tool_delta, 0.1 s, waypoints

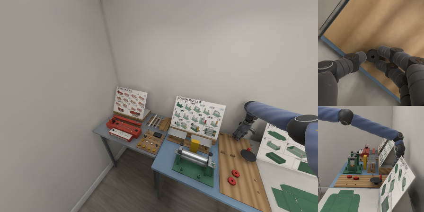R 733 797 650, 0 100 0, -95 0 -31, 18, tips 0 -20 176, 15 22 178, -15 19 178. Base. Camera 828, 0 56 83, 100 1 0

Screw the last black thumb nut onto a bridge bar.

R500500500500500498497t500499500i500500501m500495500
